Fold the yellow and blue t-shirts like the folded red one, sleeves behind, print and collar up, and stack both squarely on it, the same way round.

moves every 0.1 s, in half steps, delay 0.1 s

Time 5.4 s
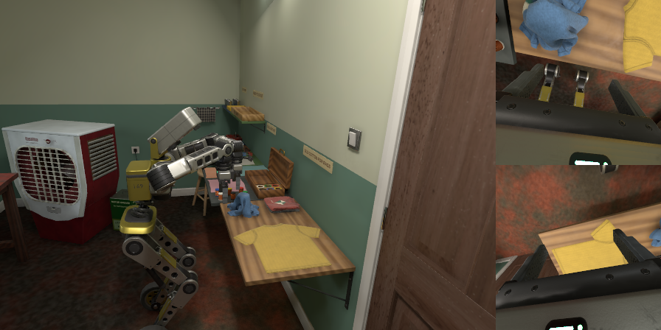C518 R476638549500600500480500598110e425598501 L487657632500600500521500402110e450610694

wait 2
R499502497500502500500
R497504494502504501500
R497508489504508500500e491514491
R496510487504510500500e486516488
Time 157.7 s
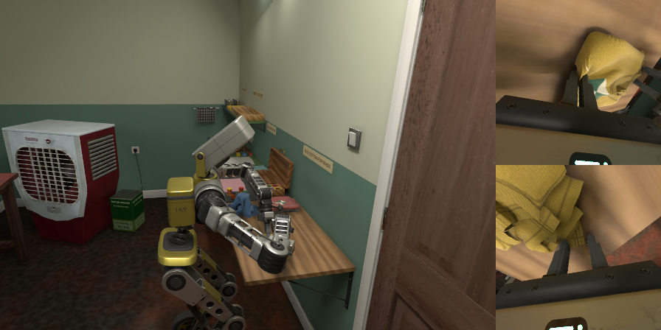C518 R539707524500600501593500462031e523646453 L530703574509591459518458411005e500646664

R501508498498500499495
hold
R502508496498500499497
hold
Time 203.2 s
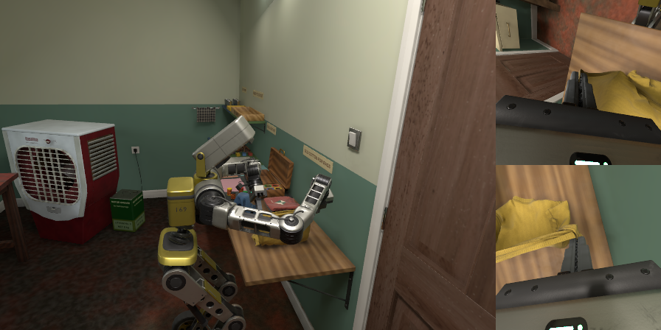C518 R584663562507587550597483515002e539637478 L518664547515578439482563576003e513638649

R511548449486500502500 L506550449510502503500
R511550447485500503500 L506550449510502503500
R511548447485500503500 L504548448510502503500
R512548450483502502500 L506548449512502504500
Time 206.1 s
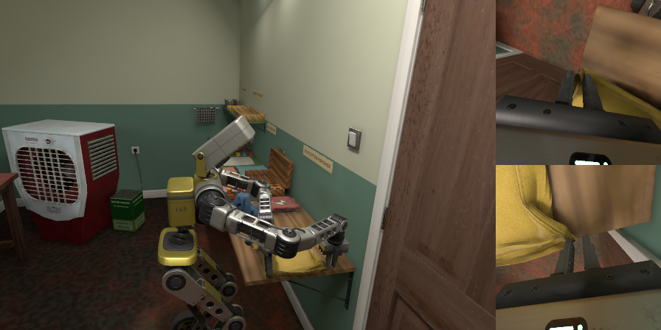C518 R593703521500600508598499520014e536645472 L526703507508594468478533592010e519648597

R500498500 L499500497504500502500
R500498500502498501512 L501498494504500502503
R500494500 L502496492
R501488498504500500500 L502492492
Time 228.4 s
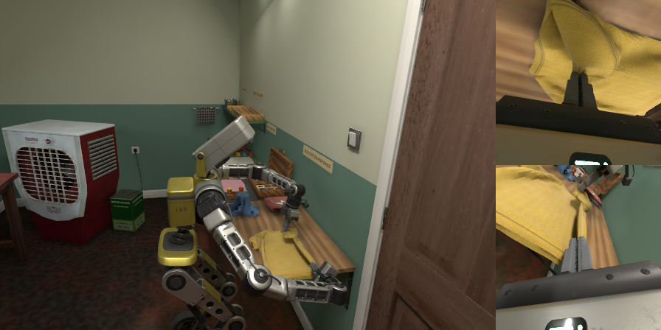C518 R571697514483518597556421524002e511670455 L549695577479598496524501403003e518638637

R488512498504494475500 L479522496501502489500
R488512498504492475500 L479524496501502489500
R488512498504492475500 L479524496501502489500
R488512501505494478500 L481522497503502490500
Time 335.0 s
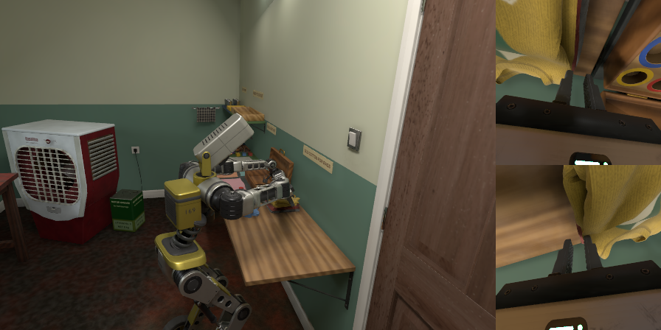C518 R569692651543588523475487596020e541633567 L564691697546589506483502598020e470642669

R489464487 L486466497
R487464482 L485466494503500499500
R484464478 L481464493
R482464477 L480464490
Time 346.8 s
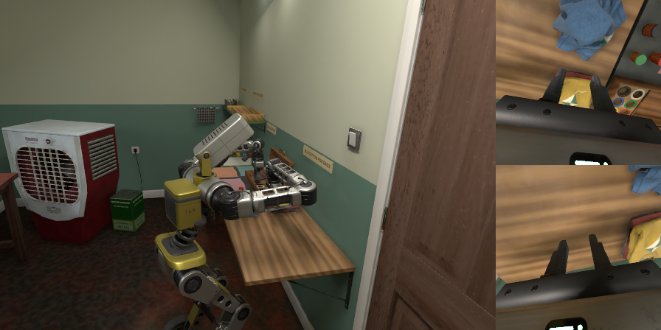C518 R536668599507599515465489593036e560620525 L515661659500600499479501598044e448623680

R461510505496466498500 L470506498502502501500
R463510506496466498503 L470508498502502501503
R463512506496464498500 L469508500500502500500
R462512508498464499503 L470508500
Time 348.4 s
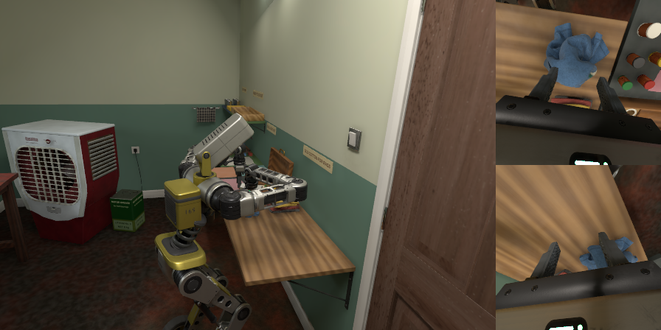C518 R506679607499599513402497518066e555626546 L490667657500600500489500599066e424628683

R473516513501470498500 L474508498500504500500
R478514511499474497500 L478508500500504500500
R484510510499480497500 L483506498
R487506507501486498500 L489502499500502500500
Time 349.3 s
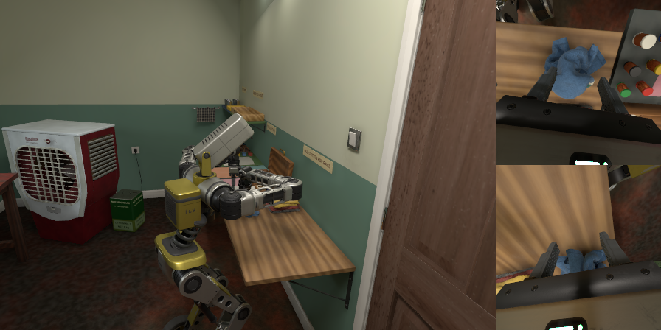C518 R499683611498599514401499488069e551628553 L483669657500600500493500600069e417629683

R503498495499504502500 L505500496500504500500
R505496487499508502497 L509500491500508500500
R508496480499516502500 L515502485500514500500
R511494474499522502496 L519502481500520500497
R517492468498526504500 L524502476500526500500
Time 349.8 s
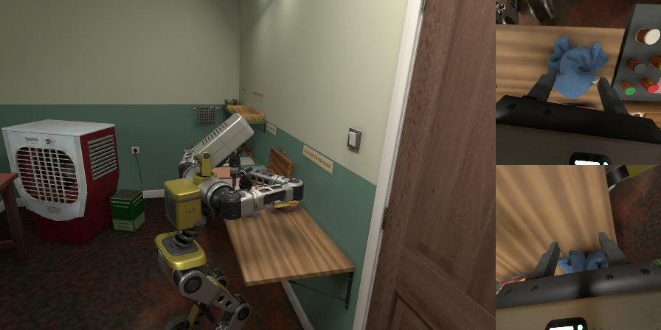C518 R500682608498599513400498495066e553628550 L485669655500600500499500600069e420629683

R518490464498530504496 L527504474500528500500e535492502
R518490464498532504500 L529506474500528500500
R518490464498532504497e515490463 L526504475500530500497
R518490464495532504500e511486465 L524506476500530500500
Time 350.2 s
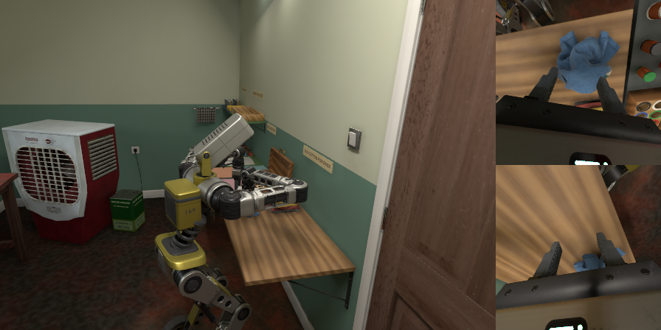C518 R504680600498599513402496519056e557626541 L491670649500600500522500598063e430628683

R520490465495532504496 L523508478500530500500
R521492468498530504500 L524510481500530500500
R520490470498530504497 L524508481500530500497
R520490470498532504500 L519510481500528500500
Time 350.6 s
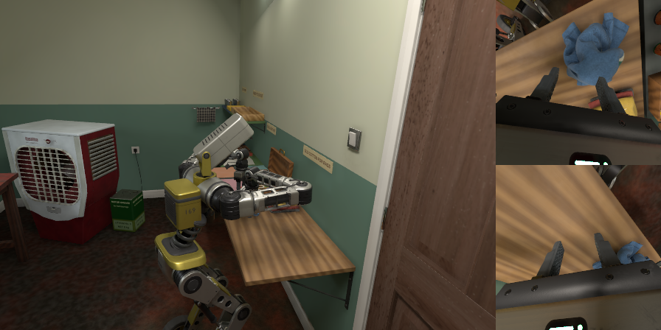C518 R508678593498599511408494539052e559625535 L495672645500600500541500591063e435628683

R520490470498532504500 L517510484500528500500
R522492471498532504500 L516514486500530500500
R523492473498534504496 L518518487500530500500
R523492473498534504500 L517522484498530499500
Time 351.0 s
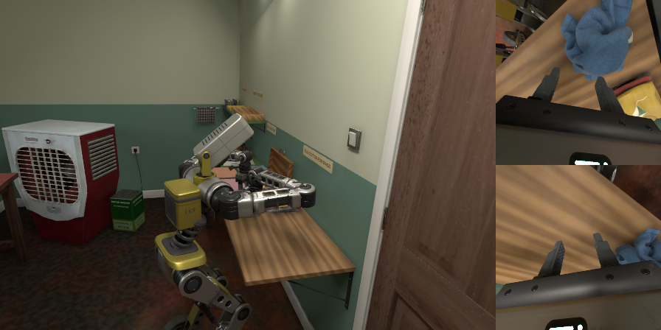C518 R513676586498599511423491563045e561624524 L500675641499600501562500578060e442630682

R523492473498534504500 L517524484498530499496
R524492474498534504500 L516528486500530500500
R525490477500532504497 L515530488501528498500
R525490477500532504500 L513532489501528498500
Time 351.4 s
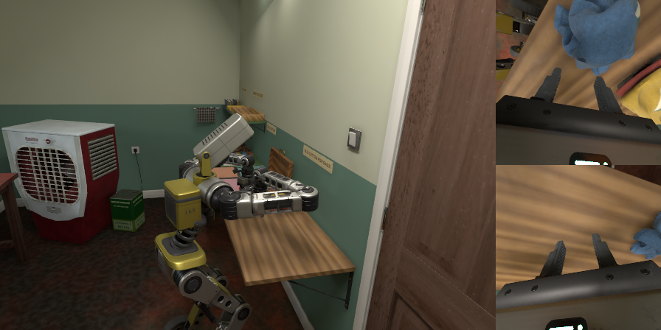C518 R518674581498599510441490580042e561624515 L503680638500600500578500562056e447633681

R524492479499534502500 L511532492500530500500
R525492482499534502500 L510532494500530500500
R524492483498534504497 L507532495500528500497
R524492483498534504500 L504530497500522500497
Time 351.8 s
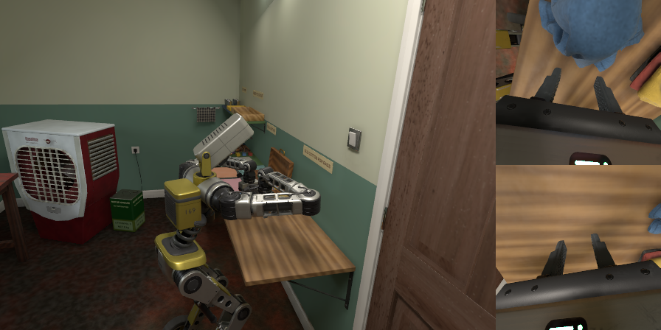C518 R523672577498599511461489591042e561624509 L506686636500600500589500546056e449635680

R523494485498536504500e496490469 L502530501500516500500
R523494487500538504500 L502530501500510500500
R522492489500538504500 L502530501500508500500
R522492489498538504500 L500530500500508500500
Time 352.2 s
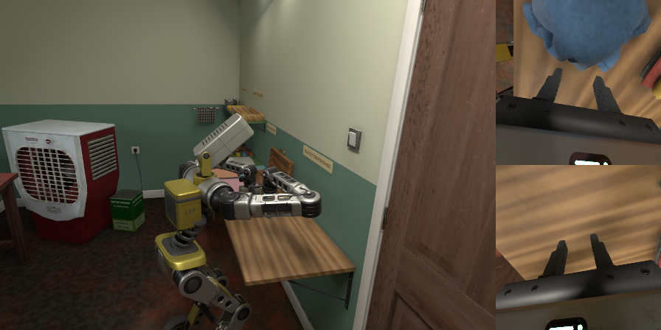C518 R528671574498599511487489599039e560622503 L506693636500600500594500534053e449639680

R522494489498538504497 L502532501500506500500
R522494489498538504500 L499532502500506500500
R521494490500536504500 L501532503500508500500
R519494494501534503500 L499528502500508500500e497504501
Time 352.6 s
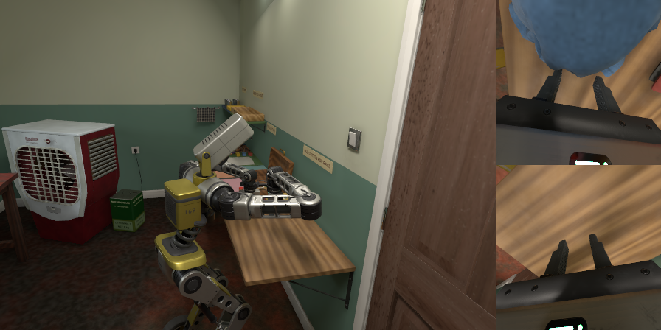C518 R533669571498599510516490598036e559622498 L506700636500600500596500529053e449642680

R516494495499528502500 L499524502500506500500
R513496497499520502500 L501516503
R507498499499514502500 L501512503500502500500
R503498499500508500500 L500506500
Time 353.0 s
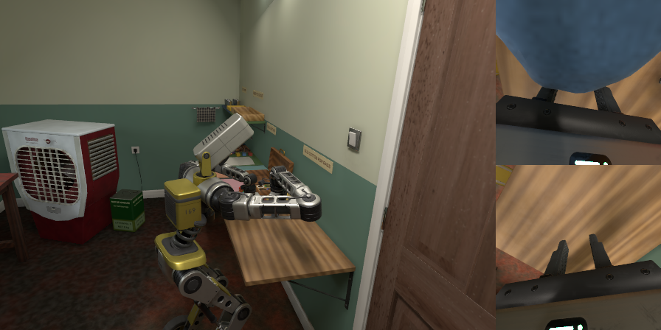C518 R536668570498599511538491592036e558622496 L506705637499600500597500525053e449643679

hold
R500500500500500500500
hold
hold
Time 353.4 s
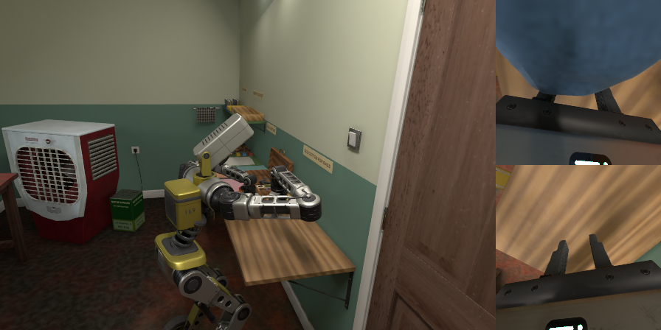C518 R536668570498599511540491591036e558622495 L506706637500600500597500524053e449643679

L500502500500500500477
L500504500500500500460
L500504500500500500462
hold
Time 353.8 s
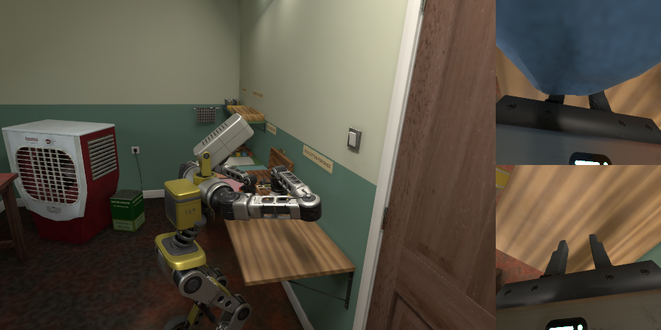C518 R536668570498599511540491591036e558622496 L506706637500600500597500524010e449644679

L500502500500500500495
L500502500500500500495
hold
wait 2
L500500500498500499490
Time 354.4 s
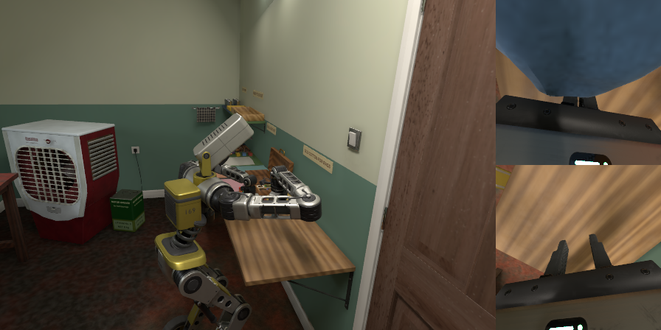C518 R536668570498599511540491591036e558622496 L506707637500600501597500524005e449644679

hold
L500502500500500500500
hold
hold
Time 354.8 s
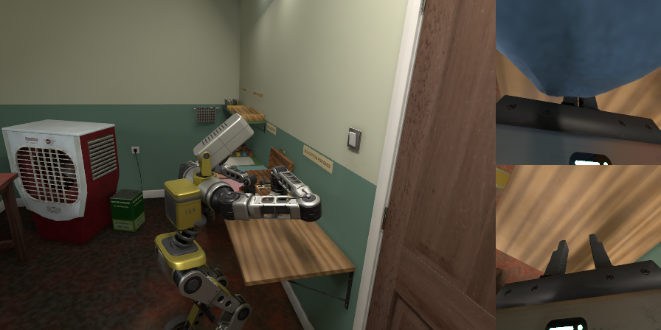C518 R536668570498599511540491591036e558622496 L506706637500600500597500524005e449644679

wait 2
R503500499500504500500 L500498500
R504498497499510502500 L500492500
R506498497501516503500 L500486500501500498500
R506498497501522503500 L500480500500498496500
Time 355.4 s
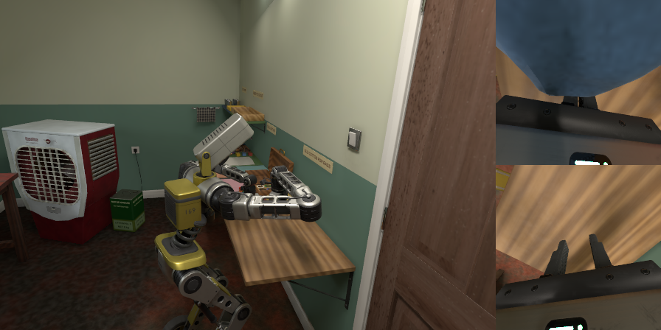C518 R537668570498599510543492590036e558622495 L506706637500600500597500524005e449643679

R507496495500528504500 L500476500
R510496494500532504500 L500474500499498497500
R510496494500534504500 L499472497501498498500
R510496494500534504500 L499472497501498498500
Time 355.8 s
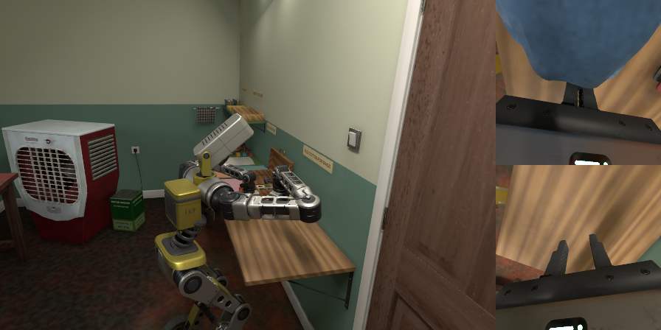C518 R539667568497599511563493578036e557622492 L506700637502600500597498525005e447641680

R510496494500534504500 L501470498500498496500
R513496493501534503500e494492490 L499470497
R511496492501534503500 L499472497
R510496494500532504500 L501472498501498498500
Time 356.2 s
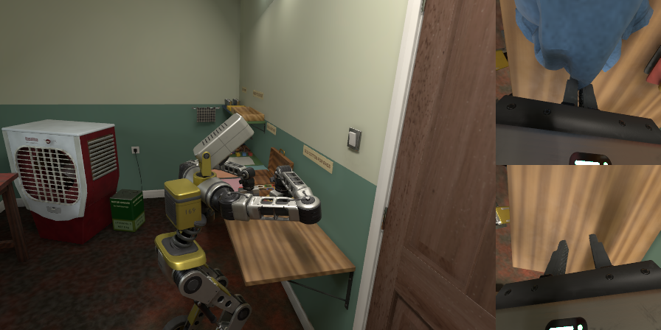C518 R541666567497599512578495562036e557622491 L506695636504600500596496526005e447639680

R510496494500532504500 L501470498500498496500
R510494494500534504500 L499470497500498496500
R509496491500534504500 L499470497
R511496492500534504500 L502470496501498498500
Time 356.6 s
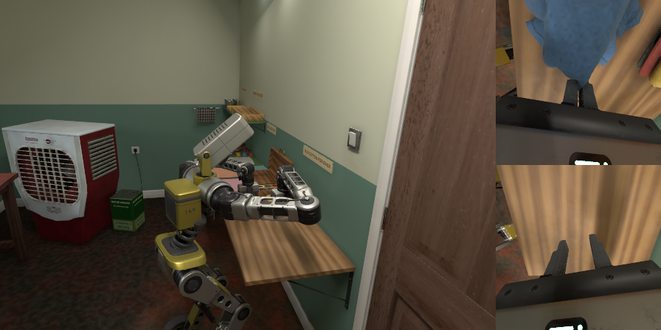C518 R543665566497599513593498537036e555621487 L506688636507600501596493527005e446635681

R510496494500534504500 L502470496499498497500
R508496493500532504500 L501468498500498496500
R508496493502532505500 L501468498501498494500
R510494494503534508500 L502470496501498494500
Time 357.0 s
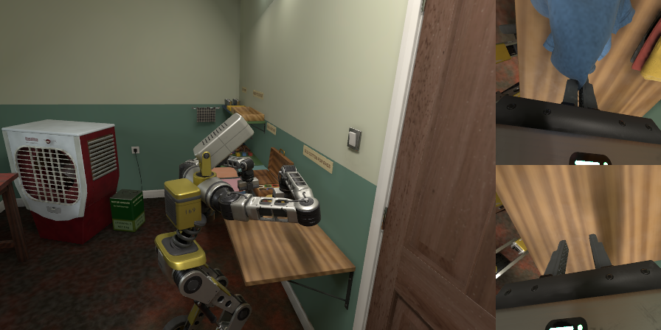C518 R545664564497599514599501513036e554622485 L506681635509600501595491529005e446633681

R510494494503534508500 L505470496500496491500
R509496491503532508500 L505468496500496491500
R508496493503532508500e490496479 L503468495500496491500
R508496493503532511500 L505468496501496489500
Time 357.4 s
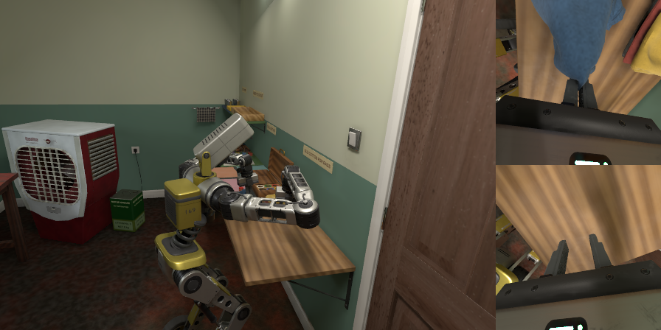C518 R547663563495598517599507491036e553622483 L507675634515599501594486530005e446631681

R508494493504532509500 L505468496501496489500
R509494491503532508500 L505466494501498489500
R509496491503534508500 L504466493500498491500e498480499
R510496494504534509500 L504468493498496490500e496478498
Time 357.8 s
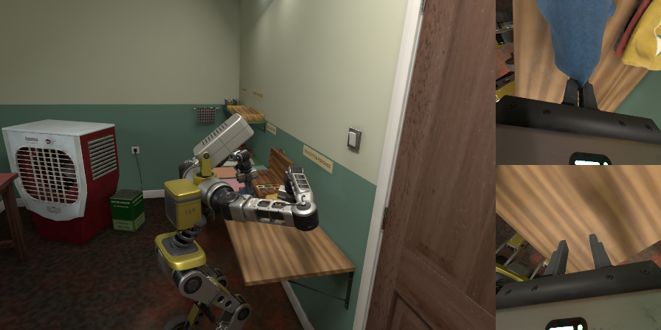C518 R549662561493598521592515465036e551622478 L508667633523597503592477533005e445627681

R508496493504532509500 L504468493499496488500
R508494493503532511500 L504466493501496489500
R510494494502532510500 L504466493500496491500
R510496494503532508500 L504466493500496491500
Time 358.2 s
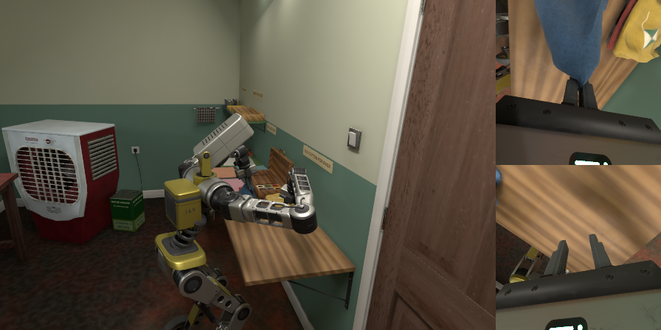C518 R551661559491596525581521446036e549623475 L509660632529596503589471535005e444624681

R508496493503534508500 L504464493501498489500
R508494493504534509500 L505464491501498489500
R510494494504532509500 L505464491500496491500
R508496493503530508500 L505466491500496491500
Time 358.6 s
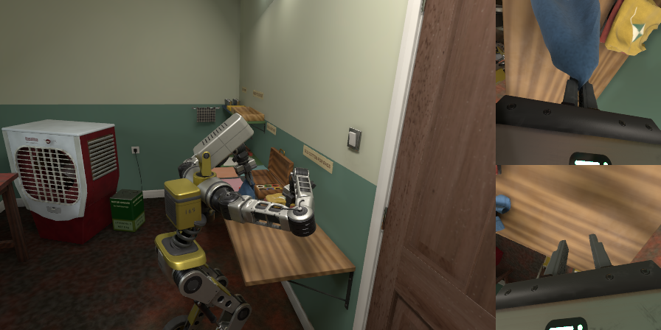C518 R553660558492595530564528428036e547624472 L509653630536593504586465537005e444621681

R505498496502518505500 L503480495
hold
hold
R500500500500500500500
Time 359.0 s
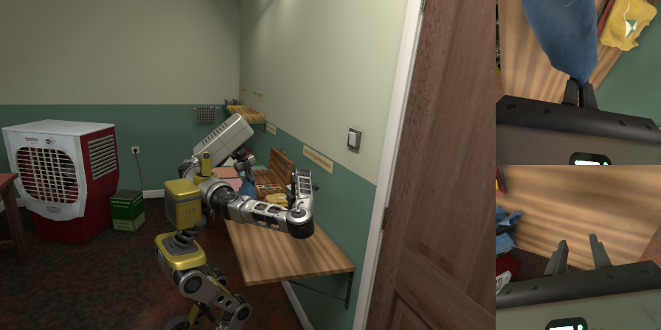C518 R554660557492594532552531420036e546624470 L510648629540592505584462538005e445619680

hold
R500500500500504500500 L500496500499500497500
R503498499502516505500 L502482496501498494500
R506496497503526511500 L504468493500498491500
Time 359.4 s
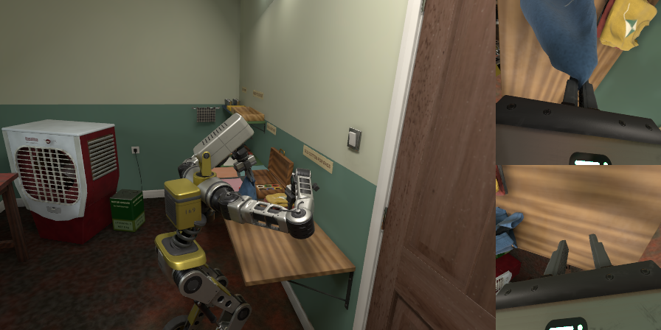C518 R554660557493594533549532419036e546624470 L510648629541591504584461539005e445619680

R507494495505530516500 L507460490501498489500
R506494497507532522500 L508458488499496488500
R506494497507532522500 L509458487499496488500
R506494497507532522500 L511456488499498488500
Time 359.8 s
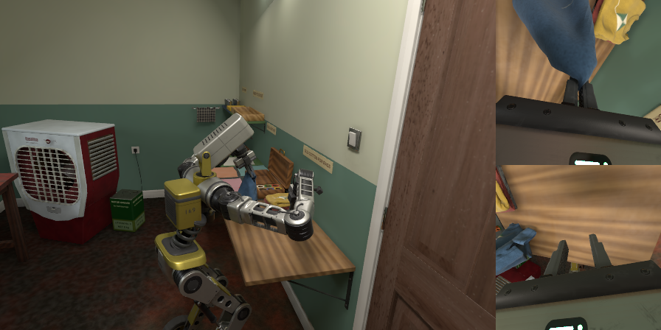C518 R555658556489592538528539412036e544625468 L511640627547588505580455540005e446616679

R505494498507532522500 L511454488499498488500
R506492497508532520500 L512454486499496488500
R506492497508532520500 L515454485502496488500
R506494497507532522500 L515454485502496488500
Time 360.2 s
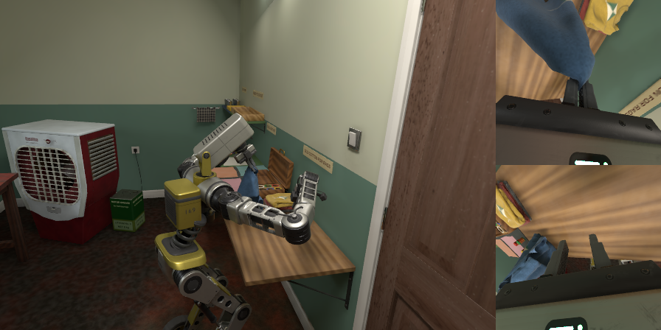C518 R557657556485587547497547412036e541627464 L514629624555583506574448542005e449610677

R505494498507530522500 L514454487499498488500
R507494499508530520500 L514454487499498488500
R507494499508532520500 L514456487500496487500e505472487
R507494499507532522500 L514458487500496487500
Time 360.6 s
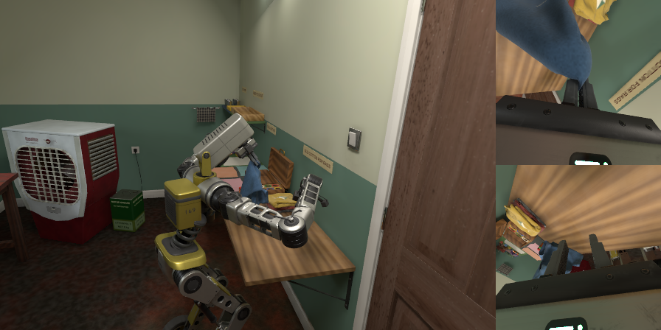C518 R558655555483582555469549418036e538628461 L517620621562578508569442544005e451604674

R504494500507532522500 L511460488499498488500
R506496501505532521500 L512460490499498488500
R506496501507530522500 L511462492499498488500
R504498502510526521500 L509464491501496489500
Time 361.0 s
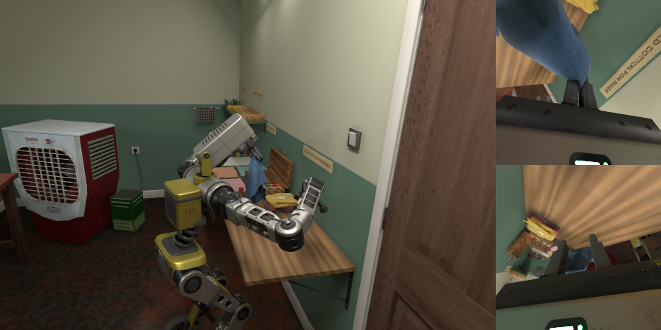C518 R559654555485577562446546429036e536629459 L519612618567573508563437545005e452601672

R503498504513520523500 L506468492500498491500
R503496504515514523500 L506470492499498493500
R503494504517510524500 L507470495499498493500
R501496503517508524500 L507470495501498494500
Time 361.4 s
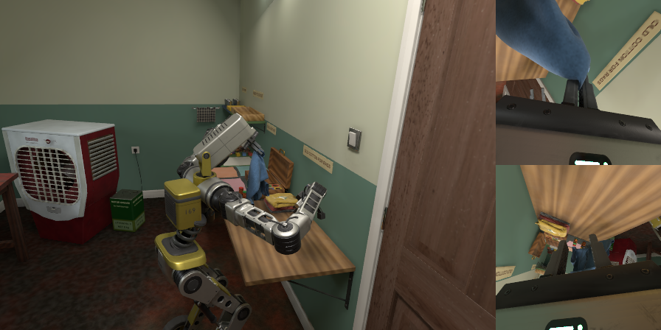C518 R560654556483569571428540443036e533630457 L521605617572569509558433546005e453598670

R500496504517510524500 L505470494501498494500
R503496504517510524500 L505470494499498493500
R503494504517510524500 L505472494
R503496504517510524500 L507474495498498495500
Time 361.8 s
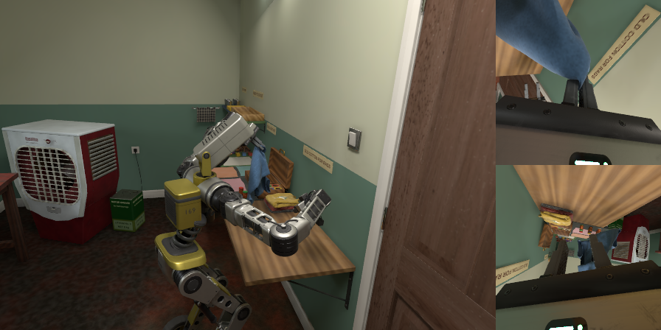C518 R560653557477555580418533453036e531631455 L522598615575566511554430547005e454595668

R503496504517510524500 L505474494499498493500
R503496504517510524500 L505474496499500493500
R503494504517510524500 L505476496501500494500
R503496504517510524500 L506476497501498494500
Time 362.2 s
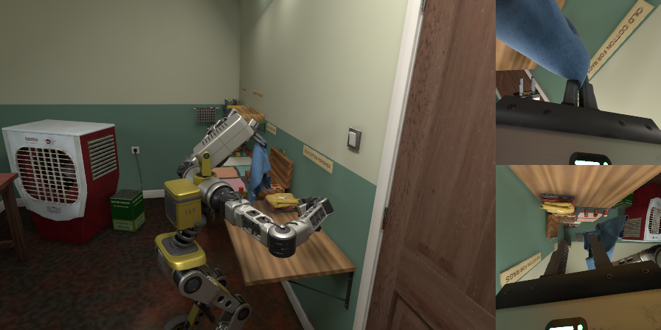C518 R561652558474538589409520465036e529632454 L523592614578562511551428548004e455592666

R502496501518510525500 L504478497499498493500
R502496501517510524500 L504480497499498493500
R504496502514508521500 L503482499
R503498504513506518500 L504486497500498496500
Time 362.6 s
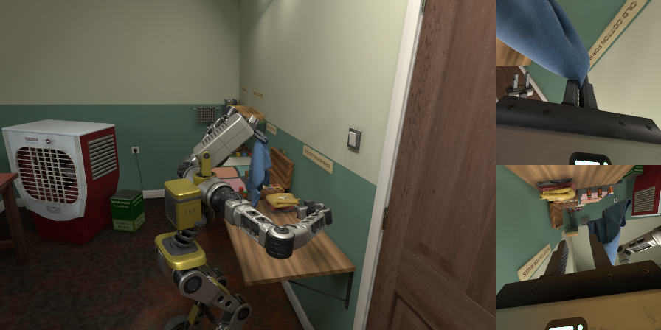C518 R562651558475524594404508472036e527632453 L524588614580559511547426549004e455591665

R502500501509506514500 L503490499
R500498500507504508500 L500494500499500497500
L500496500
hold
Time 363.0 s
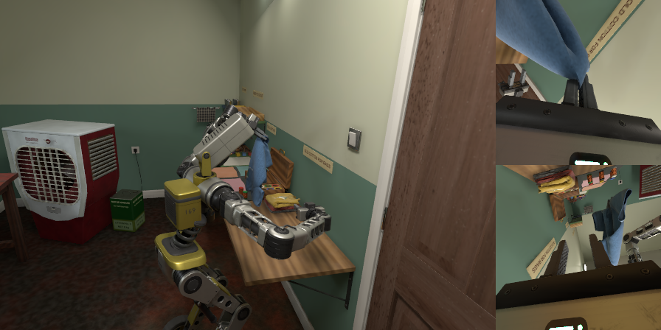C518 R562650558477514596403500477036e527632452 L525586613581557512545426549004e455590664

hold
hold
hold
hold
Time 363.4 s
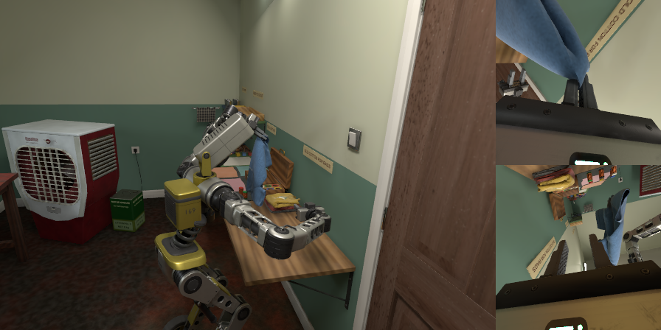C518 R562650558477514596403500477036e527632452 L525585613581557512545426549004e455590664

hold
hold
hold
hold
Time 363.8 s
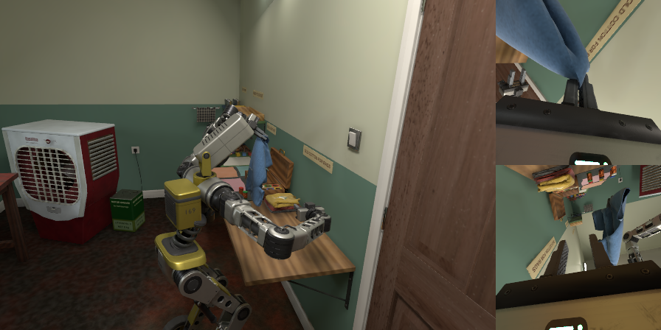C518 R562650558477514596403500477036e527632452 L525586613581557512545426549004e455590664

B500500499
B500500491
B500500476
R501500498 B500500460
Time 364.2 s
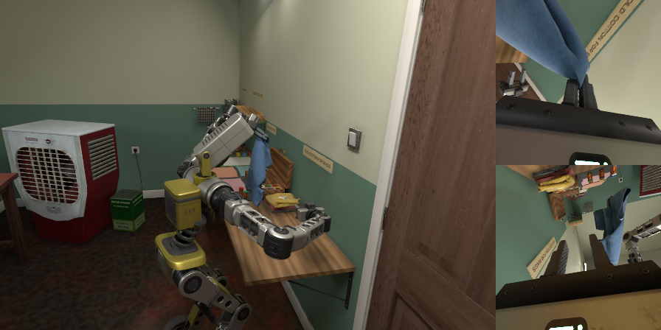C518 R562650557478514597403500478036e526632452 L525586613581557511546426549004e456590664

L501500498 B500500446
L501500498 B500500437
R499500497 B500500432
B500500433
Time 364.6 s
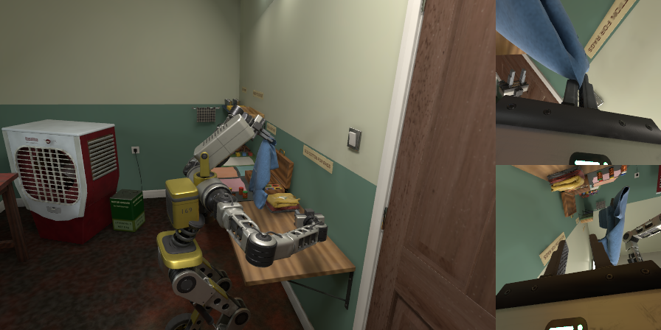C518 R561650540493514599400500492036e509632441 L533586600582557499553426541004e472590661

B500500439
B500500450
B500500464
R501500503 B500500480
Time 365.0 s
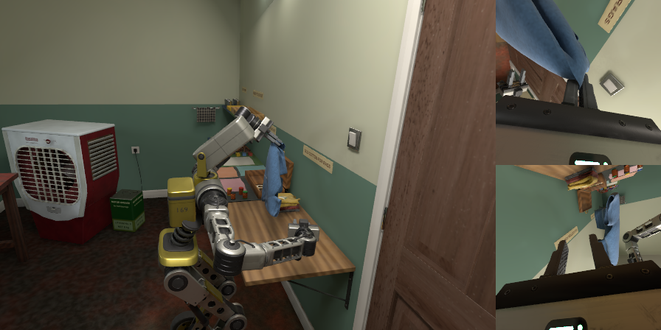C518 R556650519511514598401500511036e487632431 L540586583580557484559426531004e491590655

L499500502
R501500503
L499500502
hold
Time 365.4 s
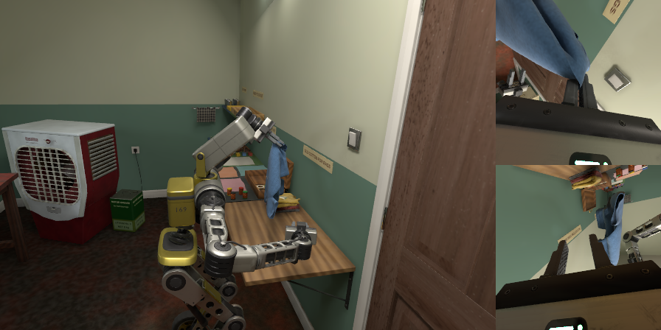C518 R555650516514514598401500514036e483632430 L541586580580557481560426529004e495590653

hold
hold
hold
hold
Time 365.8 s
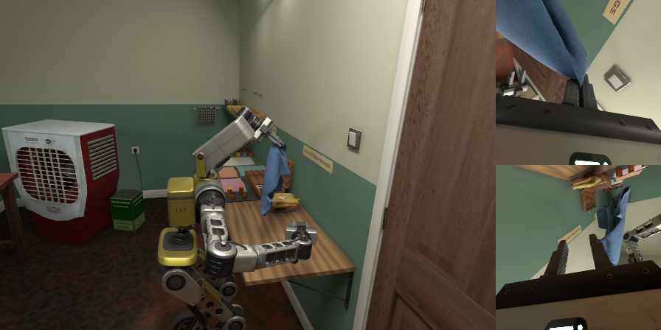C518 R555650516514514598401500514036e483632430 L541586580580557481560426529004e495590653

hold
hold
hold
hold
